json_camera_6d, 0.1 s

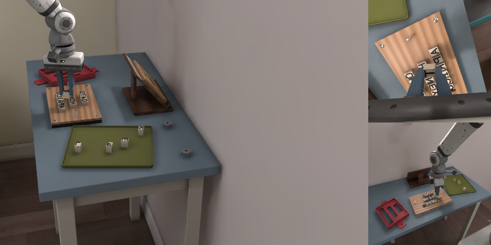R -364 -100 1469, -4 87 49, -100 -4 -1, 19. Base. Camera 1596, 5 -87 -49
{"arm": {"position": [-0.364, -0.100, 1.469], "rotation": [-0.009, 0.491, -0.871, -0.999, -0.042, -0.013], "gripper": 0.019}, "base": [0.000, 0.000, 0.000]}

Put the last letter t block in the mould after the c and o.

{"arm": {"position": [-0.392, -0.124, 1.513], "rotation": [0.181, 0.497, -0.848, -0.982, 0.051, -0.180], "gripper": 0.009}, "base": [0.000, 0.000, 0.000]}
